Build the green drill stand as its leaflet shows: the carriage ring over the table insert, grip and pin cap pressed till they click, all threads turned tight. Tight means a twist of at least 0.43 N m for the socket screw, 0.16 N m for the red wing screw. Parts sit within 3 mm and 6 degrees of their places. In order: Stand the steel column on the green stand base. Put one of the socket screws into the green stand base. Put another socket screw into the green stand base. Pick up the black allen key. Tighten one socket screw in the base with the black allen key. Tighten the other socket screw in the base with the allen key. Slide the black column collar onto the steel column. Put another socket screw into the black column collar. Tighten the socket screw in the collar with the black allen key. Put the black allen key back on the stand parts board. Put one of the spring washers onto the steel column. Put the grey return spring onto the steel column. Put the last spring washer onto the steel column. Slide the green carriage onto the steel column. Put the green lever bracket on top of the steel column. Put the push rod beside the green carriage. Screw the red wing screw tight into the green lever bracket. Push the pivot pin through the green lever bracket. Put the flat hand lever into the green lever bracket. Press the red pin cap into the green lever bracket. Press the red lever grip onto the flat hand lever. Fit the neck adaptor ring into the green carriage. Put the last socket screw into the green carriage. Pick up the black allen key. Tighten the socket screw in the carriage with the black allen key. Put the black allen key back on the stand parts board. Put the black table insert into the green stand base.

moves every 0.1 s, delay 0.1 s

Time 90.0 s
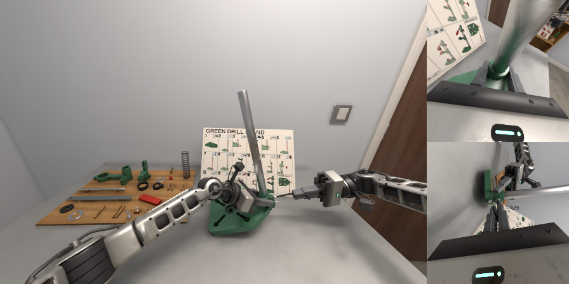C521 R565583345404527505472405489004e617545273 L546590348589539522528491404038e440577290 E495521

R505498499509497499500
R505499500525493498500
R502500501542488498500e499501502
R501501500549486498500
R500501501551486497500
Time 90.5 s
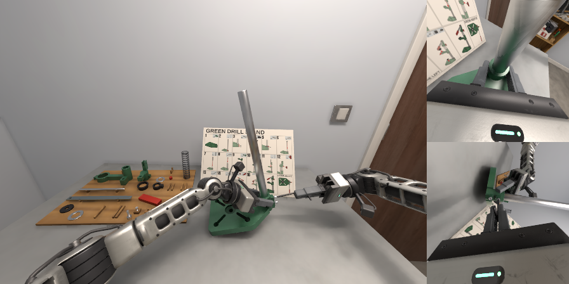C521 R567583345404527505473415454004e617545273 L546590348589539522528491404038e441576291 E495521

R500501501551486497500
R500500501551486497500
R500500501551485497500
R501499501551485497500
R500499502551486497500
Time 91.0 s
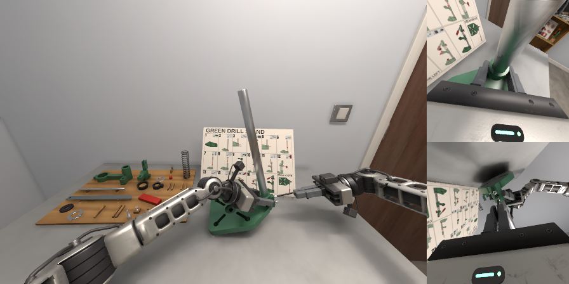C521 R567583346404528505495501400004e617549273 L546589348589539522528491404038e440576291 E495521

R500499502551486497500
R499499501551486497500e500502500
R499499501551485498500
R500498501551485498500
R500498500551486497500
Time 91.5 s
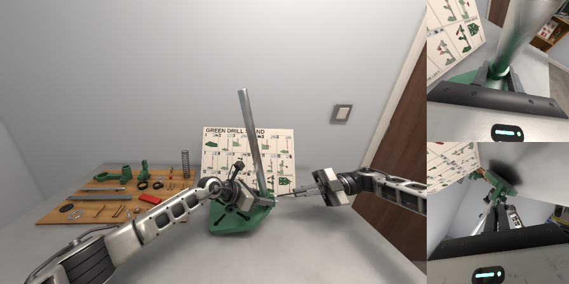C521 R567583347404528505518575436004e616550274 L546589348589540522528491404038e440576291 E495521

R499497499552486497500
R499497499551485497500
R499498499551485498500
R499498499551485498500e500501498
R499498499551486497500
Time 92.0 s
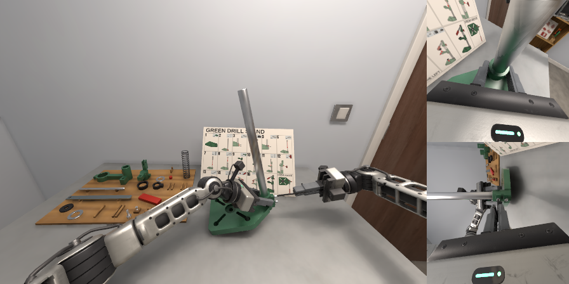C521 R566582347404528505528591530004e616553273 L546589348589540522528491404038e440576291 E495521

R500497499551486497500
R500499498551485498500
R500499497551485498500
R499499497551485497500
R499499497551486497500
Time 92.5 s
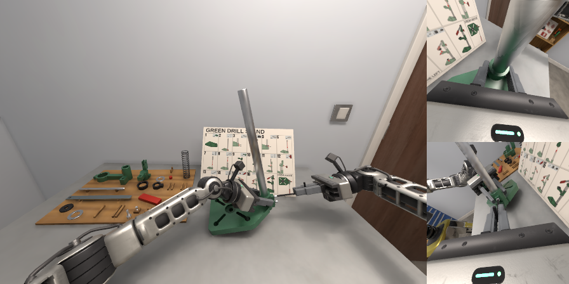C521 R566581346404527505510516598004e617556271 L546589348589540522528491404038e440576291 E495521

R500500498551485498500
R500501498551485498500e499504498
R500500498551486497500
R499500498548487497500
R497501499530491498500
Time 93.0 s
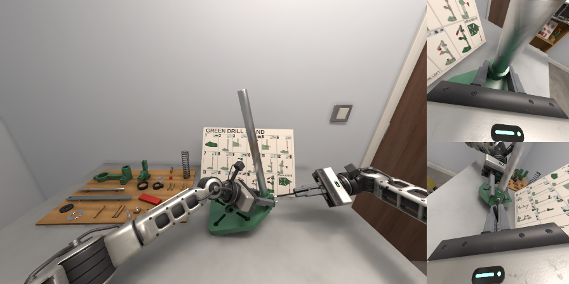C521 R566582345404527505486436576004e617558270 L546589348589539522528491404038e441576291 E495521

R495502500
R496500500493502501500
R497500500482505501500
R497499500476507501500
R497499500475507501500
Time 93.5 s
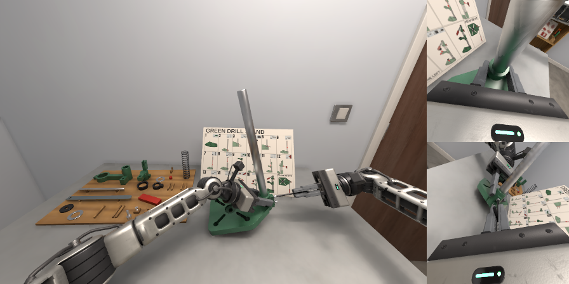C521 R565582345404528505483429568004e616559270 L545589348589540522528491404038e440576291 E495521

R498499499483505501500
hold
hold
hold
R500499500479506502500
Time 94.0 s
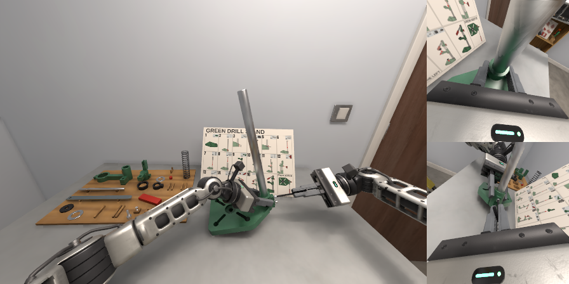C521 R565582345404528505488444582004e617558270 L546589348589539522528491404038e440576291 E495521

R499499501457512503500e500493504
R499499502449514503500
R500499502449514503500
R500500501448515503500
R500500501448515503500
